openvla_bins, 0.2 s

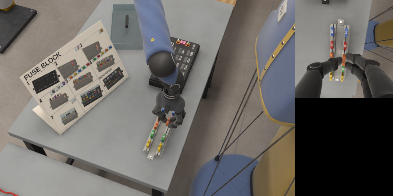R 85 90 1368, -1 59 81, 94 28 -19, 5, tips 0 -15 176, 15 13 178, -15 12 178. Base. Camera 1251, 0 -58 -81

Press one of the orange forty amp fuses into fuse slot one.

129 103 131 128 128 128 1 128 128 128 128 128 128 128 128 128 128 128 128
